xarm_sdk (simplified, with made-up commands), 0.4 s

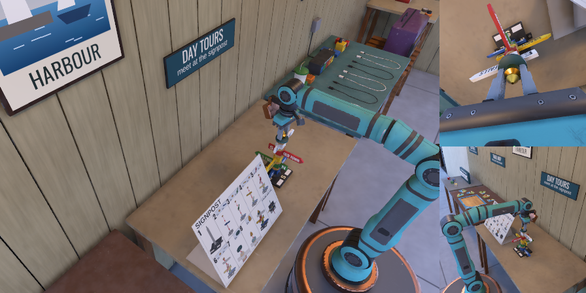R 539 -19 255, 0 0 -100, 17 99 0, 27. Base. Camera 117 986 1203, 43 -57 -70, -79 -62 2
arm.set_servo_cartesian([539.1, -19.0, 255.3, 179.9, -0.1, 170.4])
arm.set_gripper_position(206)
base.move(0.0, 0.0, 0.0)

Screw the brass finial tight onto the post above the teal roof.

arm.set_servo_cartesian([538.3, -18.7, 255.2, 180.0, -0.2, 121.6])
arm.set_gripper_position(0)
base.move(-0.1, 0.0, 0.0)
